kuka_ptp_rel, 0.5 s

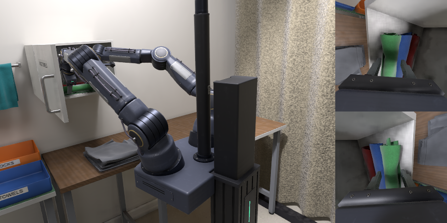R joints -22 59 30 41 -74 73 -34, 711 13 433, 64 -14 -75, -74 17 -66, 56. L joints -3 44 18 52 -37 50 -83, 741 146 435, 65 -14 -75, 73 -16 66, 56. Torso joints 592. Base. Camera -567 754 665, 67 -69 -28, -73 -68 -6

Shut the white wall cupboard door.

R: PTP_REL {A1 0.12, A2 -1.09, A3 -0.11, A4 2.20, A5 0.07, A6 -0.10, A7 1.28}
L: PTP_REL {A1 0.23, A2 -1.35, A3 -0.11, A4 2.22, A5 -0.02, A6 -0.74, A7 0.64}
